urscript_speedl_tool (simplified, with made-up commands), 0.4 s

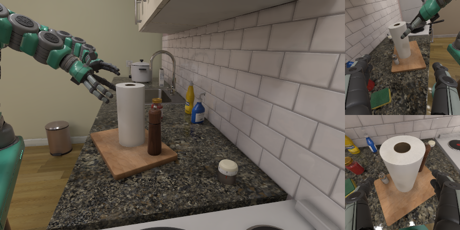R -218 161 679, 80 60 10, 11 1 -99, 125, tips 0 -72 146, 12 70 147, -12 70 147. L -327 138 910, 57 38 -73, -82 27 -50, 126, tips 0 75 145, 12 -74 147, -12 -74 147. Camera 380, 1 33 94, 100 -4 0

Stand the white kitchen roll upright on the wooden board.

right: speedl(in_tool([-0.054, 0.011, -0.123, -0.02, -0.01, 0.00]), a=5)
right: rq_move(3)
right: set_thumb([0.000, 0.000, 0.000])
right: set_index([0.000, 0.000, 0.000])
right: set_middle([0.000, 0.000, 0.000])
left: speedl(in_tool([0.000, 0.000, 0.000, 0.00, 0.00, 0.00]), a=5)
left: rq_move(0)
left: set_thumb([0.000, 0.000, 0.000])
left: set_index([0.000, 0.000, 0.000])
left: set_middle([0.000, 0.000, 0.000])
